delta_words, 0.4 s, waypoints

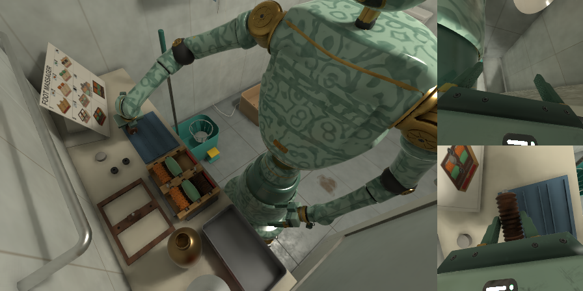R -368 777 629, -31 90 30, 78 6 62, 42. L 317 971 285, -75 64 16, -48 -36 -80, 110. Base. Camera 1606, 5 83 56, 100 -6 0

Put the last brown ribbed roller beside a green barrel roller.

R right 72 up 27 near 44 tipaway 2 close 14 L right 0 B500500500
